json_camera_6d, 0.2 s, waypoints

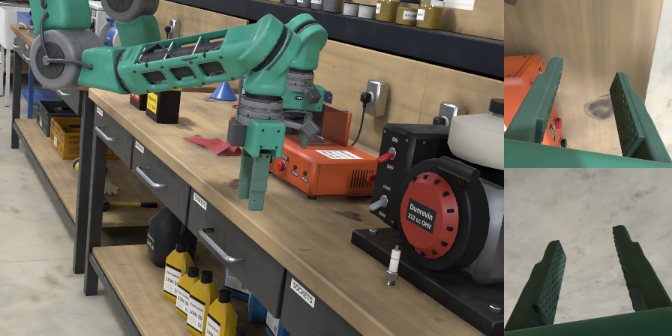R -3 54 1123, -12 96 25, 28 28 -92, 47. L 86 -49 1598, -11 96 25, -99 -8 -13, 47. Base. Camera 486, 12 -96 -25
{"right": {"position": [-0.003, 0.054, 1.123], "rotation": [0.953, 0.035, 0.300, 0.279, 0.276, -0.920], "gripper": 0.047}, "left": {"position": [0.086, -0.049, 1.598], "rotation": [0.107, 0.260, -0.960, -0.988, -0.082, -0.132], "gripper": 0.047}, "base": [0.000, 0.000, 0.000]}

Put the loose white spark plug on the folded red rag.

{"right": {"position": [-0.003, 0.054, 1.124], "rotation": [0.953, 0.036, 0.300, 0.280, 0.275, -0.920], "gripper": 0.047}, "left": {"position": [0.085, -0.049, 1.598], "rotation": [0.107, 0.259, -0.960, -0.988, -0.081, -0.132], "gripper": 0.047}, "base": [0.011, -0.056, -0.047]}
